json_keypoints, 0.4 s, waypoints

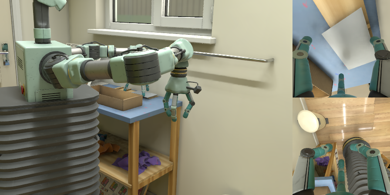R 423 -391 125, -1 0 -100, -97 26 1, 52, tips 0 -35 147, 30 17 147, -29 17 147. L 625 310 37, -2 -1 -100, 93 37 -2, 142, tips 0 85 145, 75 -43 145, -74 -43 144. Base. Camera -206 -1296 483, 47 85 -26, 88 -48 2
{"right": {"points": [423.9, -391.2, 244.8, 458.2, -400.7, 124.6, 388.2, -382.1, 125.0], "thumb": [0.0, -34.5, 146.8], "index": [29.8, 17.4, 146.9], "middle": [-29.0, 16.9, 146.8]}, "left": {"points": [626.6, 311.3, 156.6, 699.8, 340.8, 35.2, 549.5, 280.1, 38.0], "thumb": [0.0, 84.9, 144.6], "index": [74.5, -43.3, 144.9], "middle": [-74.4, -42.8, 144.4]}, "base": [0.0, 0.0, 0.000]}

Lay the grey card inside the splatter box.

{"right": {"points": [424.3, -391.5, 244.5, 458.5, -401.0, 124.3, 388.6, -382.4, 124.7], "thumb": [0.0, -34.7, 146.7], "index": [29.4, 17.3, 146.8], "middle": [-29.2, 17.2, 146.9]}, "left": {"points": [646.0, 317.8, 143.2, 718.9, 347.3, 21.8, 569.1, 286.9, 24.6], "thumb": [0.0, 86.1, 144.5], "index": [74.2, -43.2, 145.0], "middle": [-74.9, -42.7, 144.5]}}
